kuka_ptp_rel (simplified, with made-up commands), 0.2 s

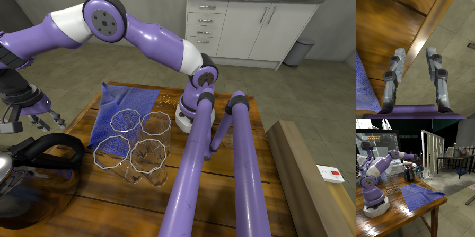R joints -20 51 59 0 62 -100, 442 156 68, 14 5 -99, 86 49 15, 30. Camera 12 325 400, 10 -62 -78, -99 -16 0

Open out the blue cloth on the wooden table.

PTP_REL {A1 -0.14, A2 -9.27, A3 14.98, A4 0.48, A5 -3.99, A6 14.03}
